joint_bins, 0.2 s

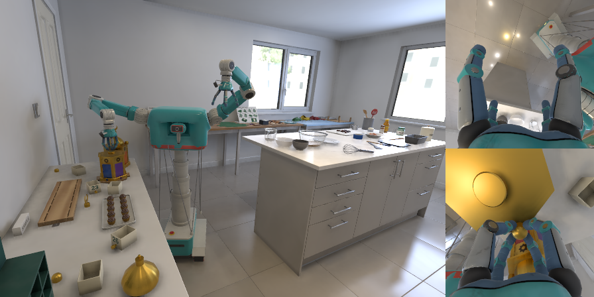R joints 75 105 -72 132 -78 79 4, 316 -397 173, 0 0 -100, -76 -65 0, 19, tips 0 -16 122, 16 0 123, 0 16 123, -16 0 123. L joints 137 77 -95 88 -50 114 -47, 378 318 483, 0 0 -100, 0 -100 0, 126, tips 0 73 123, 73 0 123, 0 -73 123, -73 0 123. Torso joints 417. Base. Camera 1714 241 577, -96 5 -27, 4 100 4

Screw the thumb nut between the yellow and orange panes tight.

126 129 131 128 128 128 209 9 128 126 129 131 128 130 128 131 130 126 128 130 128 128 128 128 128 128 128 255 128 128 128 128 128 128 128 128 128 128 128 128 128 128 128 128
